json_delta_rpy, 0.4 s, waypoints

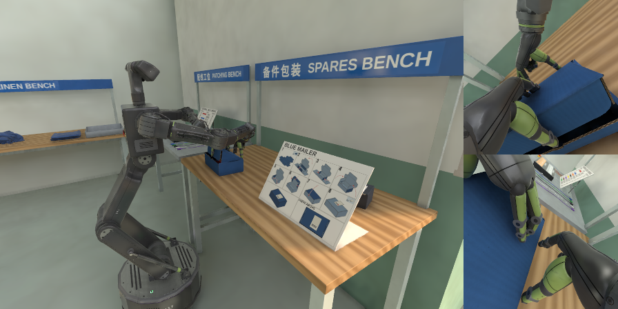R 584 -29 82, -3 6 -100, 8 100 6, 96, tips 17 -12 123, 25 98 127, 7 106 126, -10 40 66, -21 39 59. L 463 -10 109, 12 0 -99, -99 0 -12, 96, tips 15 9 124, 21 -107 124, 4 -108 125, -12 -104 121, -27 -99 105. Base. Camera -72 -1293 543, 41 86 -31, 90 -44 -3

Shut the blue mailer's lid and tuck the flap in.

{"right": {"position": {"x": -1.3, "y": -80.6, "z": 37.0}, "rotation": {"roll": -0.1, "pitch": -0.4, "yaw": 0.1}, "thumb": {"thumb_x": -1.0, "thumb_y": 0.0, "thumb_z": 0.0}, "index": {"index_x": -1.3, "index_y": 7.9, "index_z": -2.2}, "middle": {"middle_x": 0.0, "middle_y": 0.2, "middle_z": 0.0}, "ring": {"ring_x": -0.1, "ring_y": 0.0, "ring_z": -0.8}, "little": {"little_x": 0.2, "little_y": -0.1, "little_z": 0.1}}, "left": {"position": {"x": -1.8, "y": 0.9, "z": -6.8}, "rotation": {"roll": 0.2, "pitch": -0.1, "yaw": -0.2}, "grip": 0.90, "thumb": {"thumb_x": 0.4, "thumb_y": -6.5, "thumb_z": 1.6}, "index": {"index_x": 0.0, "index_y": 7.1, "index_z": 2.3}, "middle": {"middle_x": 0.0, "middle_y": 4.2, "middle_z": 1.4}, "ring": {"ring_x": -0.1, "ring_y": 3.2, "ring_z": 1.0}, "little": {"little_x": -0.2, "little_y": -0.8, "little_z": -0.1}}, "base": {"forward": 0.0, "left": -0.1, "turn_left": 0.0}}
